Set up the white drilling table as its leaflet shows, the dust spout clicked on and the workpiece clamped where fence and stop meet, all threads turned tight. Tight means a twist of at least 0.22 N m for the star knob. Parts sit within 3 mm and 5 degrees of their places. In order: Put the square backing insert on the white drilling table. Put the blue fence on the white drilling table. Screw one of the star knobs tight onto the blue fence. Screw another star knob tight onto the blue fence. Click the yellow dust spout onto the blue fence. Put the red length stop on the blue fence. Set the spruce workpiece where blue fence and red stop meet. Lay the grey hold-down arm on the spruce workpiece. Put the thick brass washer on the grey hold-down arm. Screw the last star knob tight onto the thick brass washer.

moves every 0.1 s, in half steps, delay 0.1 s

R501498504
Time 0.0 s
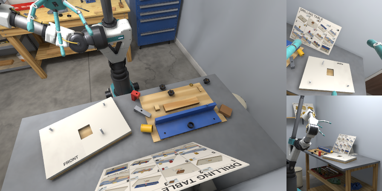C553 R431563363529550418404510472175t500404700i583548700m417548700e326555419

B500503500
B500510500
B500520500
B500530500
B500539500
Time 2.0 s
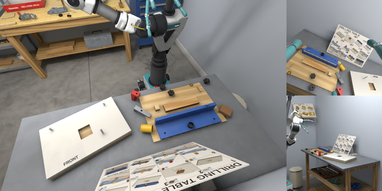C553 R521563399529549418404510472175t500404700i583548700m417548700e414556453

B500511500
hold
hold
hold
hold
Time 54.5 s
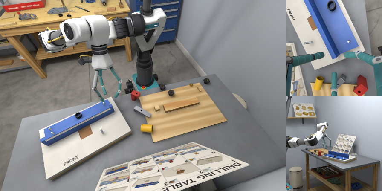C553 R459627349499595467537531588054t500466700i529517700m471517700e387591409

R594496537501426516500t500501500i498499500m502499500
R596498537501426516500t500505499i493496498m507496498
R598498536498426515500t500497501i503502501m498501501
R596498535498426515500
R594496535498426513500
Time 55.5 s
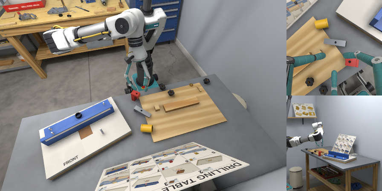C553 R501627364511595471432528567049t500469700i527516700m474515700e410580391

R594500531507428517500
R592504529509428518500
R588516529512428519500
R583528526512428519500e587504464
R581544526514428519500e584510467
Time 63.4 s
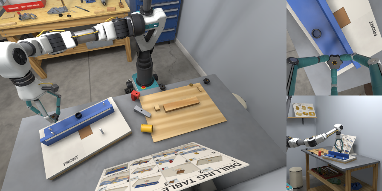C553 R399631322497599490455490411028t500480699i519511699m482510699e386594410

R451538481512494499500
R475520493
hold
hold
hold
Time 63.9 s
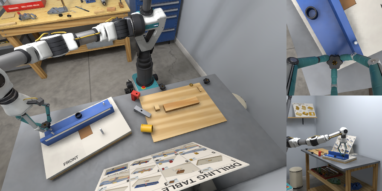C553 R389639317499600500459499409028t500480699i519511699m482510699e391593404

hold
hold
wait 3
R503496503499496498500
R503498503499492498500
R503498503500488500500
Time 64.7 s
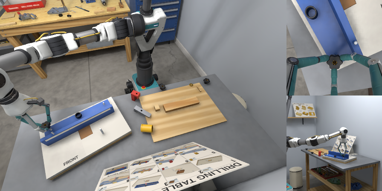C553 R389639317500600499461499408028t500480699i519511699m482510699e391593404

R501500504498484501500
R501502504498482501500
R501502504500482500500
R501504504500486500500
R502506501500490500500t500510497i485490495m516491494
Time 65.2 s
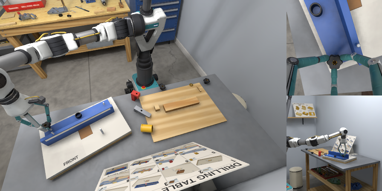C553 R389640317500600499472499404028t500480699i519511699m482510699e390594405

R503510503
R501510504
R501512504
R501510504
R503512503
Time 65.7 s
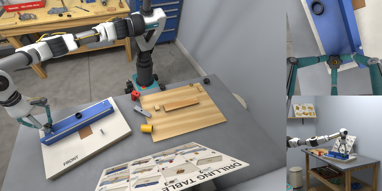C553 R389643317500600499474499404028t500480699i519510699m483510699e390595405

R503510503
R503508503
R501496504
hold
hold
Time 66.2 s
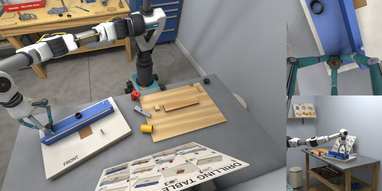C553 R389644317500600499474499404028t500480698i519511699m482510699e389595405

R503496503
Ri484492495m515490495
hold
R503496503500504500500
R503496503500542500500
R503496503500588500500
R503496503500624500500
R505496503498640501500
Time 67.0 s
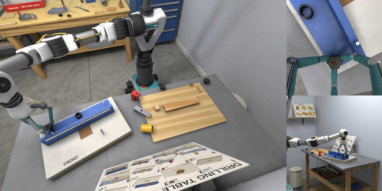C553 R389644317499600499447499415029t500480698i519511699m482510699e389595405

R505496503498644501500
R505496503498646501500
R503496503500646500500
R502496501500646500500
R502496501500646500500
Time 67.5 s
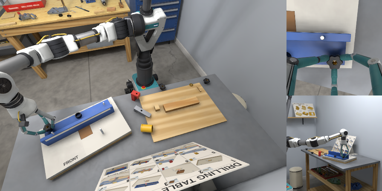C553 R389644317499600500401499513029t500480698i519511699m482510699e390596404

R502496501498648501500e508496493
R502498501498648501500
R501496502498648501500
R501498502500646500500
R501496502500646500500
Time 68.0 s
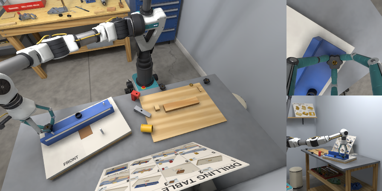C553 R389644317499600501453499588029t500480698i519511699m482510699e391595404

R501496502500646500500
R501496504500648500500
R501498504500648500500
R501498504500648500500
R501496504500646500500
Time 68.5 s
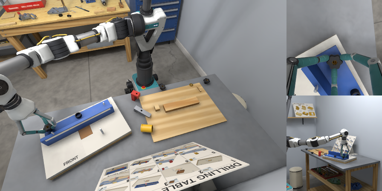C553 R389644317501600501562499578028t500480698i519510699m482510699e391596403

R501496504500646500500
R501496504500646500500e503498497
R502498506500648500500
R502496506500648500500t500510498m514489495
R502498506500648500500
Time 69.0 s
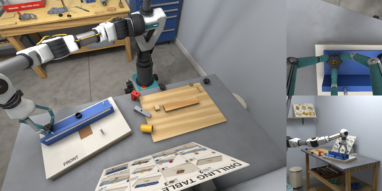C553 R389644317501600500600499495029t500479699i519510699m482510699e391596404

R502498506500646500500
R502498506500646500500
R502498506500646500500
R502498506500642500500
R504496505500606500500
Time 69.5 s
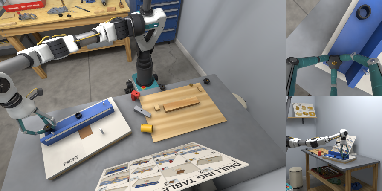C553 R389645317500600499536499407029t500480699i518511699m482509699e390597405

Rm516490494
R501498504499524498500
hold
hold
R503496503500500500500
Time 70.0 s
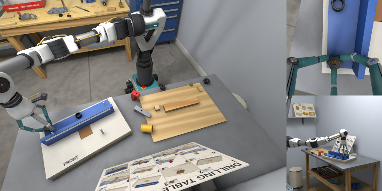C553 R389645317501600499510499401028t500480699i518511699m482510699e389598405

Rt500506499i492495498m509495497
R503494503502500501500t500501500i499500500m501499500
R505490503t500499500i501500500m499500500
R504486501t500498500i501501500m499500500
R502484501500478500500t500498500i502501500m499501500
R501486504500432500500t500498500m499501500e508490493
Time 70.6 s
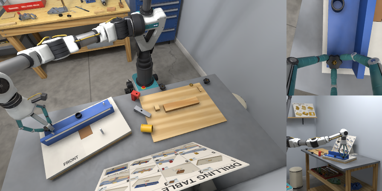C553 R389644317500600500511500401033t500477699i520512699m479511700e391597404

R501490504500390500500t500498500i502501500m498501500e507490496
R501494504500364500500t500498500m498502500
R501494504500354500500
R503496503500350500500
R503496503500348500500t500499500i501500500
